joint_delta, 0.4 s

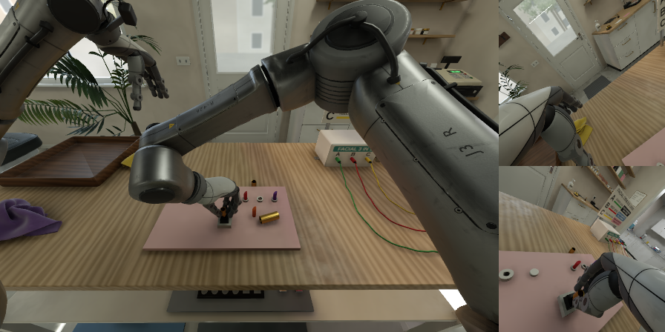R joints 122 14 -95 97 -85 96 -33, 447 96 75, 5 -4 -100, 71 -71 6, 8, tips 16 37 135, 25 63 136, 6 60 136, -11 56 131. L joints 79 68 -29 113 79 -108 55, 607 296 330, 0 0 -100, -100 0 0, 104, tips 9 10 133, 25 -112 135, 7 -113 135, -11 -113 131. Torso joints 585. Camera 142 8 450, 81 4 -59, 5 -100 0

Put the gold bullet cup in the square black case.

R493493495500495496507492t501508498i500496499m500495498r500501500
